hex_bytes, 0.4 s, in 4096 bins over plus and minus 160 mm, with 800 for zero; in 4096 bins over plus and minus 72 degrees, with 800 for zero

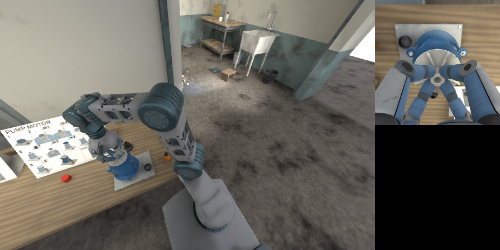R -342 534 295, -1 100 -1, -93 -1 36, 17, tips 0 -17 157, 17 0 157, 0 18 157, -18 0 157. Base. Camera 734, 0 74 67, 100 0 0

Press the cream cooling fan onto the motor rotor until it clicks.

7FD7FB8B1800800800FCE800800800800800800800800800800800800800800800
